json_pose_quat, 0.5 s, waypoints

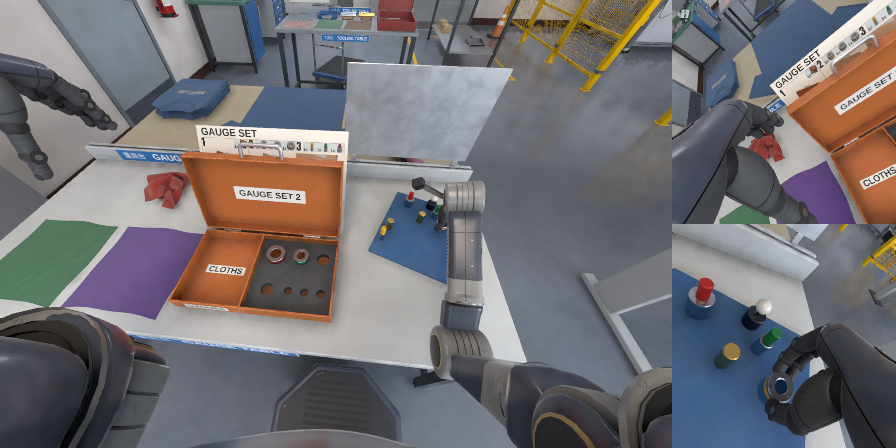R 560 -268 60, 0 0 -100, 83 -55 0, 27, tips 15 26 124, 23 67 125, 6 67 125, -10 41 57, -22 41 51. L 368 399 413, 0 0 -100, -100 0 0, 96, tips 15 12 123, 21 -106 124, 4 -106 125, -13 -107 122, -28 -104 102. Base. Head 5 52. Camera 108 8 606, 61 5 -79, 9 -100 0
{"right": {"position": [0.560, -0.268, 0.060], "rotation": [0.001, -0.881, -0.473, 0.002], "gripper": 0.027, "thumb": [0.015, 0.026, 0.124], "index": [0.023, 0.067, 0.125], "middle": [0.006, 0.067, 0.125], "ring": [-0.010, 0.041, 0.057], "little": [-0.022, 0.041, 0.051]}, "left": {"position": [0.368, 0.399, 0.413], "rotation": [0.001, 0.707, -0.707, 0.000], "gripper": 0.096, "thumb": [0.015, 0.012, 0.123], "index": [0.021, -0.106, 0.124], "middle": [0.004, -0.106, 0.125], "ring": [-0.013, -0.107, 0.122], "little": [-0.028, -0.104, 0.102]}, "base": [0.000, 0.000, 0.000], "head": [0.088, 0.908]}

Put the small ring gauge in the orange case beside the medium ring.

{"right": {"position": [0.513, -0.222, 0.094], "rotation": [0.000, -0.849, -0.528, 0.002], "gripper": 0.012, "thumb": [0.017, 0.044, 0.119], "index": [0.022, 0.058, 0.123], "middle": [0.006, 0.059, 0.122], "ring": [-0.010, 0.042, 0.056], "little": [-0.021, 0.041, 0.051]}, "left": {"position": [0.368, 0.400, 0.413]}}
